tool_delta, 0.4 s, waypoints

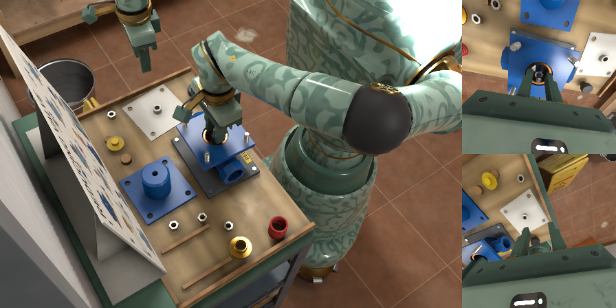R -158 754 714, 1 100 1, -38 0 92, 37. L 2 784 549, 0 100 0, -54 0 84, 24. Base. Camera 898, 4 84 53, 100 -4 0

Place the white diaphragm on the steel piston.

R499496506 L503491458500500496518 B500500500
